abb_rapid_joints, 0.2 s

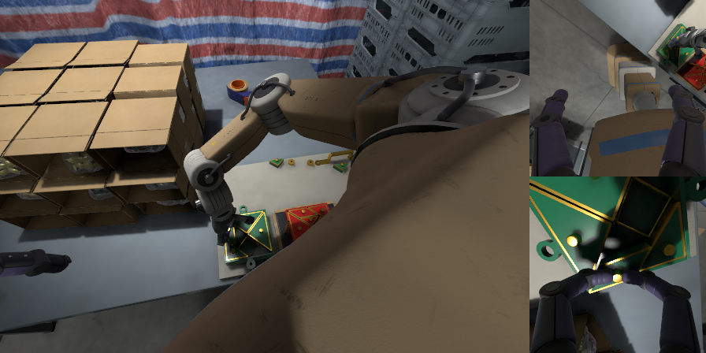R joints 65 16 -107 90 -66 -24 44, 304 -152 71, 0 0 -100, -47 88 0, 7, tips 0 -13 129, 0 11 130. L joints 134 18 -84 120 -83 45 -72, 254 129 503, 0 0 -100, 0 -100 0, 126, tips 0 75 146, 0 -74 147. Torso joints 623. Base. Head -48 56. Camera 64 -53 730, 37 -42 -83, -74 -67 0
T_ROB_R: MoveAbsJ [65.2,16.1,-106.6,89.7,-65.9,-24.2,43.7], vmax, fine, tool0;
T_ROB_R: g_MoveTo 7.5;
T_ROB_R: Set_thumb [0.0,-12.9,129.4];
T_ROB_R: Set_index [0.0,11.2,130.2];
T_ROB_L: MoveAbsJ [133.6,17.9,-83.7,120.4,-83.4,45.1,-72.3], vmax, fine, tool0;
T_ROB_L: g_MoveTo 126.1;
T_ROB_L: Set_thumb [0.0,74.6,146.0];
T_ROB_L: Set_index [0.0,-74.0,146.6];
Set_torso [622.7];
Set_base [0.0,0.0,0.0];
Set_head [-48.1,56.0];

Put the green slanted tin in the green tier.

T_ROB_R: MoveAbsJ [64.5,15.9,-106.9,88.7,-65.0,-24.5,42.8], vmax, fine, tool0;
T_ROB_R: g_MoveTo 0.0;
T_ROB_R: Set_thumb [0.0,-6.9,126.2];
T_ROB_R: Set_index [0.0,1.2,124.3];
